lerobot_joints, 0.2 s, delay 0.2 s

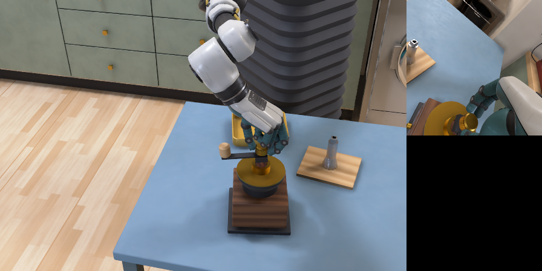R joints 43 45 53 66 -88 -66, 509 -535 199, 0 0 -100, 73 68 0, 25, tips 16 27 125, 24 67 125, 6 66 125, -10 42 56, -22 42 51. Torso joints 425. Base. Camera 1187 -1091 902, -68 41 -61, 54 84 -3
{"j1.pos": 43.3, "j2.pos": 45.1, "j3.pos": 52.7, "j4.pos": 66.1, "j5.pos": -88.2, "j6.pos": -65.6, "grip.pos": 26, "thumb_x.pos": 15.6, "thumb_y.pos": 26.6, "thumb_z.pos": 124.7, "index_x.pos": 23.6, "index_y.pos": 66.7, "index_z.pos": 125.3, "middle_x.pos": 6.3, "middle_y.pos": 66.1, "middle_z.pos": 125.0, "ring_x.pos": -9.8, "ring_y.pos": 42.5, "ring_z.pos": 55.9, "little_x.pos": -22.2, "little_y.pos": 42.4, "little_z.pos": 51.1, "t1.pos": 424.5, "forward.pos": 0.0, "left.pos": 0.0, "turn_left.pos": 0.0}

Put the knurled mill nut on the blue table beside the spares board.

{"j1.pos": 22.1, "j2.pos": 49.7, "j3.pos": 79.8, "j4.pos": 56.6, "j5.pos": -69.3, "j6.pos": -16.5, "grip.pos": 38, "thumb_x.pos": 14.8, "thumb_y.pos": 21.5, "thumb_z.pos": 123.9, "index_x.pos": 23.6, "index_y.pos": 72.0, "index_z.pos": 125.3, "middle_x.pos": 6.3, "middle_y.pos": 72.4, "middle_z.pos": 125.0, "ring_x.pos": -9.7, "ring_y.pos": 40.5, "ring_z.pos": 64.0, "little_x.pos": -21.3, "little_y.pos": 40.5, "little_z.pos": 55.6, "t1.pos": 424.5, "forward.pos": 0.1, "left.pos": 0.0, "turn_left.pos": 0.0}
